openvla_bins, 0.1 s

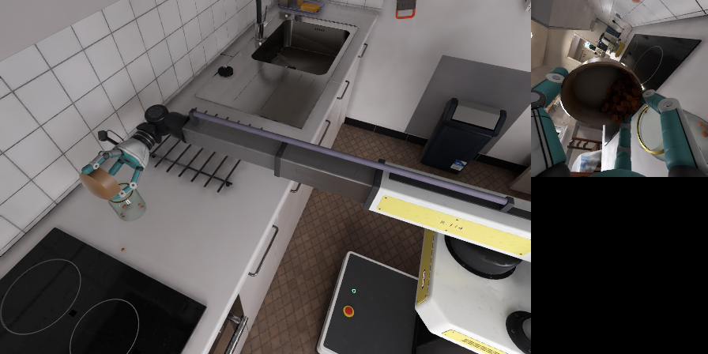R -415 27 739, -41 80 -45, 6 51 86, 78, tips 0 -82 142, 18 23 149, -17 23 149. Camera 1641, -1 -62 -78

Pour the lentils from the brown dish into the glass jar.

128 128 128 128 128 129 112 128 128 128 128 128 128 128 128 128
